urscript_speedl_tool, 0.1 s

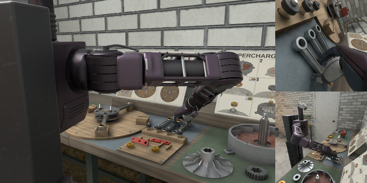R 192 369 950, 20 94 28, -82 0 57, 30, tips 13 18 105, 20 60 105, 6 61 105, -8 34 55, -18 33 50. Base. Camera 384, 0 22 98, 100 1 0

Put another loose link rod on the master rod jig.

speedl(in_tool([0.000, 0.000, 0.000, 0.00, 0.00, 0.00]), a=5)
rq_move(185)
set_thumb([-0.001, 0.025, 0.000])
set_index([0.000, -0.021, 0.000])
set_middle([0.000, -0.020, 0.000])
set_ring([0.000, 0.000, 0.000])
set_little([0.000, 0.000, 0.000])
set_base([0.000, 0.000, 0.00])
